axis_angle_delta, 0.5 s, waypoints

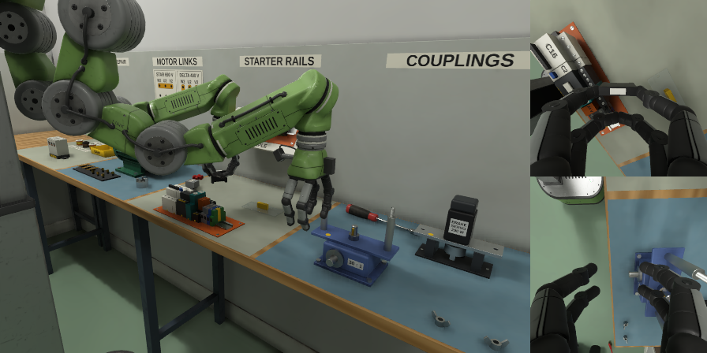R 319 -498 143, 0 -1 -100, 100 0 0, 56, tips 18 -36 147, 18 36 147, -18 36 146, -18 -36 146. L 448 -107 129, 3 11 -99, 85 -52 -3, 42, tips 19 28 146, 18 -30 146, -18 -4 139, -18 5 139. Base. Camera -258 -831 439, 75 59 -30, 62 -79 1

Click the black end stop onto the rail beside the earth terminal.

right position: -0.2 -0.5 -4.3; rotation: 0.89 0.46 0.07 0.6; gripper: 5.6; thumb: 0.0 -0.1 0.0; index: 0.0 0.0 0.0; middle: 0.0 0.0 0.0; ring: 0.0 0.0 0.0
left position: -4.0 -5.8 0.0; rotation: 0.05 -0.06 1.00 16.3; gripper: 2.8; thumb: -0.1 -4.9 -3.1; index: 0.0 6.4 -5.0; middle: 0.0 3.6 -3.0; ring: 0.0 -3.6 -3.1
base: 0.0 0.0 0.0
